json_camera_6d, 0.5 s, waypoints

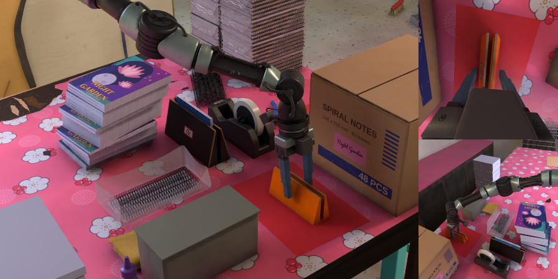R 199 106 1466, 13 89 44, -82 34 -46, 50. Camera 940, -4 -84 -54
{"arm": {"position": [0.199, 0.106, 1.466], "rotation": [0.563, 0.299, -0.770, -0.817, 0.343, -0.464], "gripper": 0.050}}

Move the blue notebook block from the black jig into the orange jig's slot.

{"arm": {"position": [0.196, 0.071, 1.444], "rotation": [0.563, 0.299, -0.770, -0.817, 0.343, -0.463], "gripper": 0.050}}
